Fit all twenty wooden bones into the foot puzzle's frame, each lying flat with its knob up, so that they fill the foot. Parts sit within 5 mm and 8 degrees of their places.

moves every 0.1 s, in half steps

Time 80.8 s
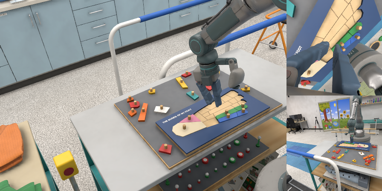C536 R551661447520597486576475440017e578541392

R387498524500532503500
R387498524501532501500
R385500524500534503500
R386498525502534504500
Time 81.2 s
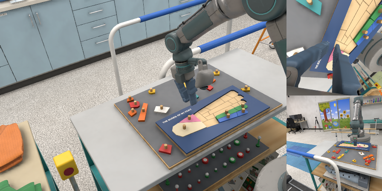C536 R531661451517597482563476426017e567548400

R387498526502534504500
R388498526501532503500
R402498522501530503500
R419500517501524503500
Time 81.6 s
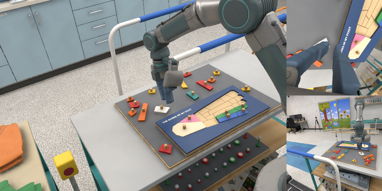C536 R506661457511597479543476413017e556557407

R446506510501516503500
R468514507501510503500
R488512504
R497506501
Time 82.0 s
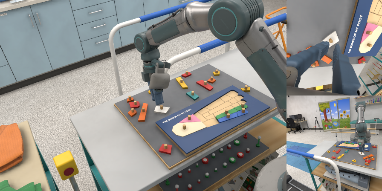C536 R498663459509597479535477409017e552561409

hold
hold
hold
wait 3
R504498499
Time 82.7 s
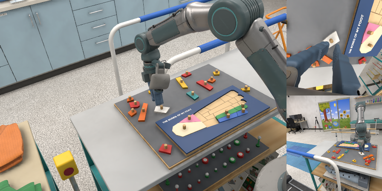C536 R498663459508597479536477409017e552561409

hold
hold
hold
R510506501
R518518504499502502500
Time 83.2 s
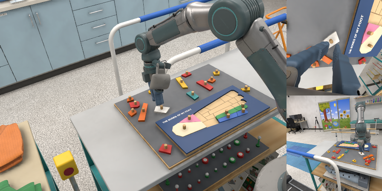C536 R498664459508597479536478409017e552561409

R520526504
R513528504
R506526500
R502522499
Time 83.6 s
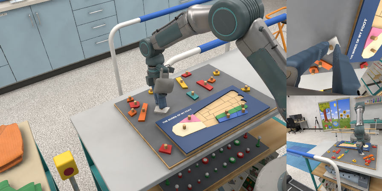C536 R501669460507597479535477409017e552562411

R501512498
R502506499500500500493
hold
hold
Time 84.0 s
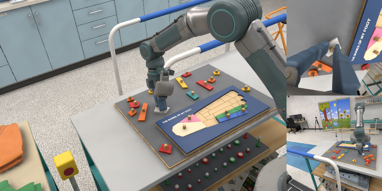C536 R501672460507597478535477409016e552563412

hold
hold
R500492500
R500484500
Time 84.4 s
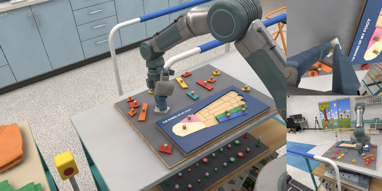C536 R501672460507597478535477409011e552563411

R500472500
R505462497
R516454490500494500500
R532454483500486500500
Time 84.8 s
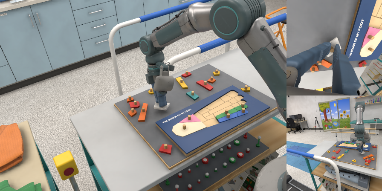C536 R502665459508597479536477410011e554560409

R556460468500476500500
R579472456500468500500
R599482443501458498500
R612492436501452498500
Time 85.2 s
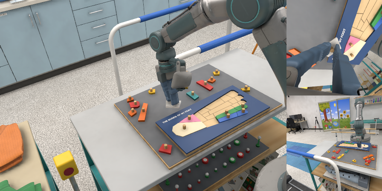C536 R516660451512598481554478419011e562550401

R617496433501450498500
R616498435500450500500
R603498443500456500500
R585498452499464499500
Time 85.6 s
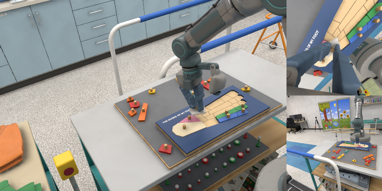C536 R538660439516598487578479441011e575540388

R556502467500476497500
R535510481500484497500
R518516490
R507518496
